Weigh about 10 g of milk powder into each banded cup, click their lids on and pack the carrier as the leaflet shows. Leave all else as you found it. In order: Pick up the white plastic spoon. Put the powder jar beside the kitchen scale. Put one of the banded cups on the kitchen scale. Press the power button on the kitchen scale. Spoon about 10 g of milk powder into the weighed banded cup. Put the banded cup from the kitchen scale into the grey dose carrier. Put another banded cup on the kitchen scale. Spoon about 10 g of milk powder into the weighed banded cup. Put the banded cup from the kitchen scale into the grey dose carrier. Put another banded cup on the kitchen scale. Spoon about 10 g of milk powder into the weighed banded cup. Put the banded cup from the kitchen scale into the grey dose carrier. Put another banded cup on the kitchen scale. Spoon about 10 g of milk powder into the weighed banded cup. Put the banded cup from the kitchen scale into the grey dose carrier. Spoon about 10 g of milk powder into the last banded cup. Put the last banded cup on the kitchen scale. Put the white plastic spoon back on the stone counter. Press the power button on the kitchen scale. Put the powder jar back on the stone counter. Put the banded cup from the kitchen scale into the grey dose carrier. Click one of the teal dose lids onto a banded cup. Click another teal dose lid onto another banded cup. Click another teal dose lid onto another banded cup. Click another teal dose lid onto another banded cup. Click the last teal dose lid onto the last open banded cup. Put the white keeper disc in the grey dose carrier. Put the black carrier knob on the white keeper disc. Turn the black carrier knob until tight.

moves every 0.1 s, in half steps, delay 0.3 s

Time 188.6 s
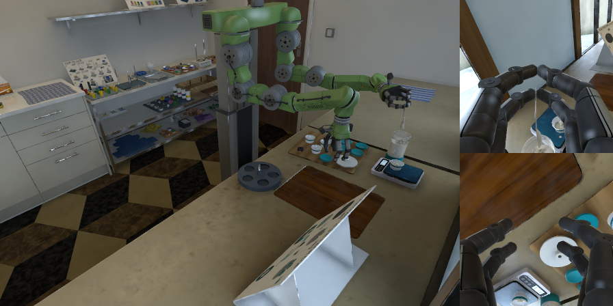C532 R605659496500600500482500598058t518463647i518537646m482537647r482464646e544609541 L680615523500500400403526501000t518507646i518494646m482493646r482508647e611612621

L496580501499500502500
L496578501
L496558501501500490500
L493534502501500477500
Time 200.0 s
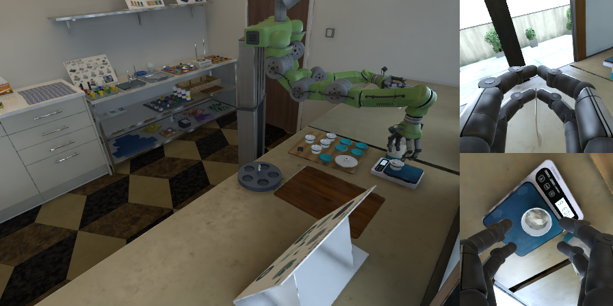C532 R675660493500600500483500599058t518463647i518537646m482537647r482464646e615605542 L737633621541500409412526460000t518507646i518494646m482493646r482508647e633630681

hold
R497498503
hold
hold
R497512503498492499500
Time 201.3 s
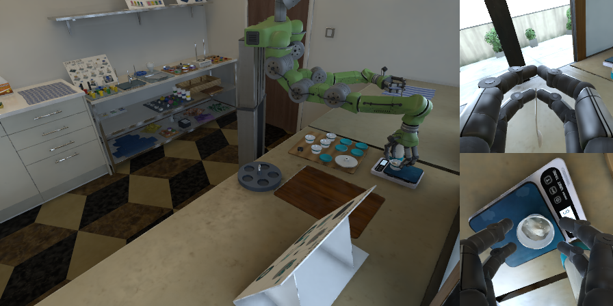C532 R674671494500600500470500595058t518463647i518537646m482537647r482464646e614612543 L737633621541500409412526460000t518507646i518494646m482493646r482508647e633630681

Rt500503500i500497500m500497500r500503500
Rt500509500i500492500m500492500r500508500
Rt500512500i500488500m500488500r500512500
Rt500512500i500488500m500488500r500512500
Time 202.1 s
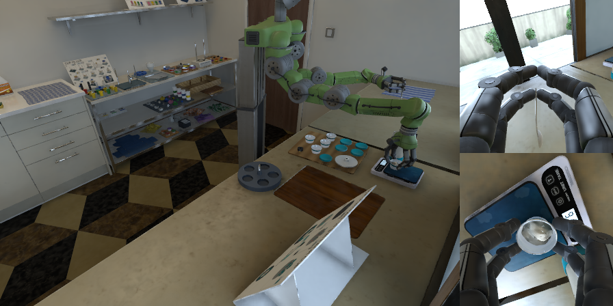C532 R674673494500600499470501595036t518475647i518526647m482527647r482474647e614613543 L737633621541500409412526460000t518507646i518494646m482493646r482508647e633630681

R497478503t500505499m500493498
R497464503m500493498
R497456503
R497458501
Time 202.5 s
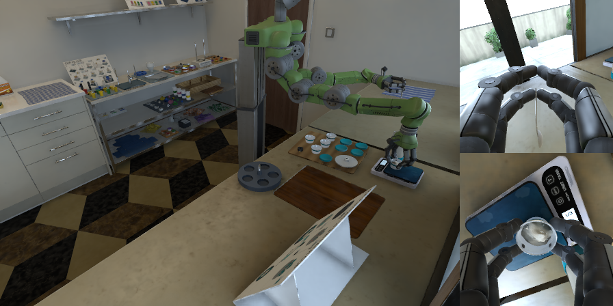C532 R674671494500600499470501595032t519476645i518524646m482524646r482476646e614612543 L737633621541500409412526460000t518507646i518494646m482493646r482508647e633630681

R497470503
hold
R497496501
R497498501
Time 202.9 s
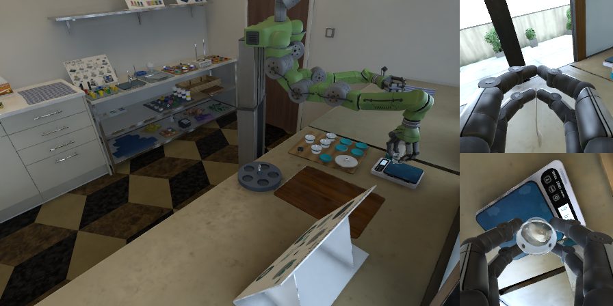C532 R675663494500600499470501595032t519476646i518524646m482524646r482476646e614608543 L737633621541500409412526460000t518507646i518494646m482493646r482508647e633630681

hold
hold
hold
hold
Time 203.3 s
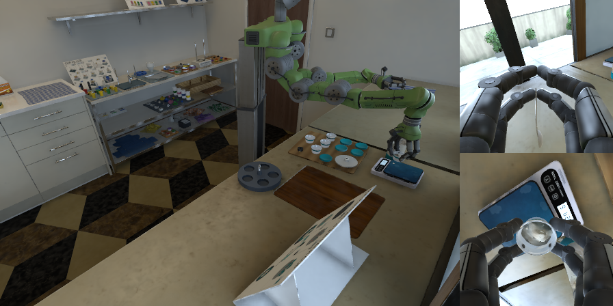C532 R675662494500600499470501595032t519476646i518524646m482524646r482476646e614607543 L737633621541500409412526460000t518507646i518494646m482493646r482508647e633630681

hold
hold
B500501499
B499501497
B499502496
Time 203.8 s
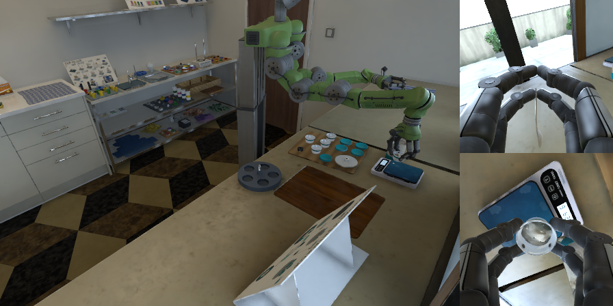C532 R674663494500600499470501595032t519476646i518524646m482524646r482476646e614607543 L737633621541500409412526460000t518507646i518494646m482493646r482508647e633630681

B499503494
B499504492
B498504491
B498505490
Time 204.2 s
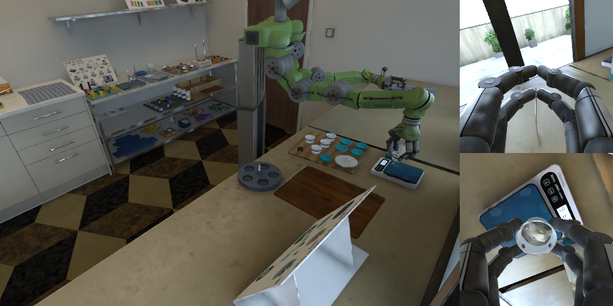C532 R673662493500600499471501596032t519476646i518524646m482524646r482476646e613607543 L736633619540500408411526461000t518507646i518494646m482493646r482508647e634630681

B497505488
B497506486
B497506485
B497507485
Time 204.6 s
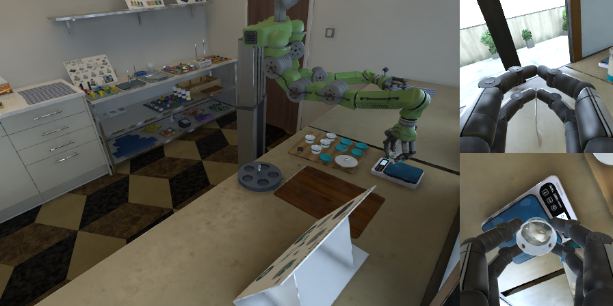C532 R668663492500600499474501597032t519476646i518524646m482524646r482476646e610607544 L736633616537500407410526464000t518507646i518494646m482493646r482508647e635630681

B497507484
B497507484
B497508483
B496508483
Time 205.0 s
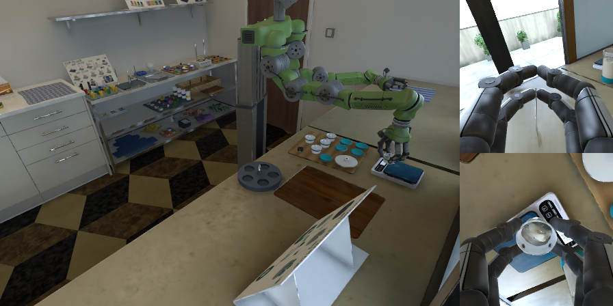C532 R660663490500600499479501598032t519476646i518524646m482524646r482476646e605607544 L734633611533500405409526468000t518507646i518494646m482493646r482508647e636630680

B496508482
B497507482
B497508483
B497508483
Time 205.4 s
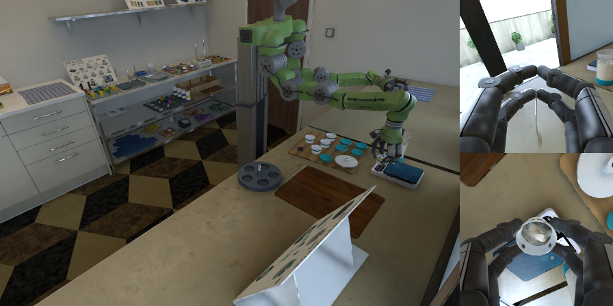C532 R652663489500600499484501599032t519476646i518524646m482524646r482476646e599607546 L732633605528500404407526473000t518507646i518494646m482493646r482508647e638630680

B497507484
B497506485
B497506486
B497506486
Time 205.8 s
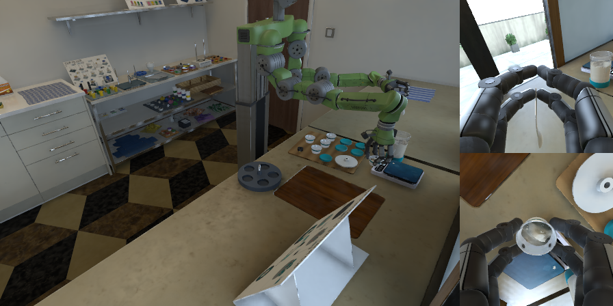C532 R644662487500600499489501599032t519476646i518524646m482524646r482476646e594607547 L730633600523500403406526478000t518507646i518494646m482493646r482508647e640630679

B497506487
B498505489
B498504490
B498504492
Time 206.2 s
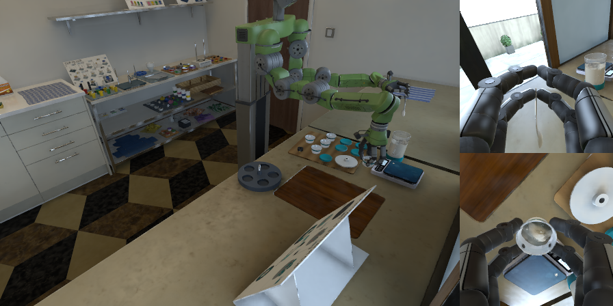C532 R637663487500600499493501600032t519476646i518524646m482524646r482476646e590607548 L727633595519500402405526482000t518507646i518494646m482493646r482508647e641630678

B499503493
B499502495
Ri501493499m501493498r501507499 B499501497
hold
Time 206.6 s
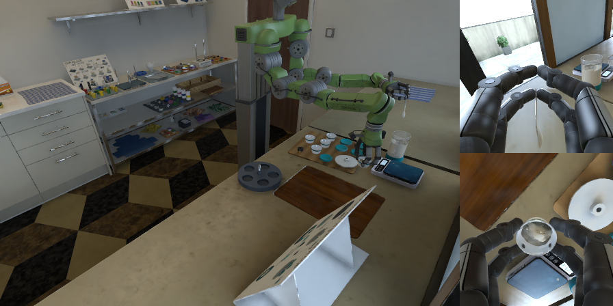C532 R633662486500600499496501600032t519476646i518524646m482524646r482476646e588607549 L726633593516500401405526484000t518507646i518494646m482493646r482508647e642630678

B500501499
B500501498
B499502496
B499502495
